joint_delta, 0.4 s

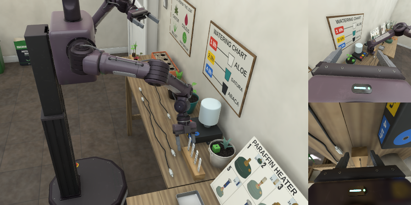R joints 87 25 -132 70 -72 -10 -130, 517 -352 33, 0 -53 -85, 100 0 0, 66. L joints 12 58 24 135 -63 16 -93, 445 156 488, 52 -81 -26, -84 -54 2, 110. Torso joints 794. Base. Camera 81 -1251 1000, 23 78 -58, 97 -26 3

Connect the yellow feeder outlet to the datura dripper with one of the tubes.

R498497501496500501500500
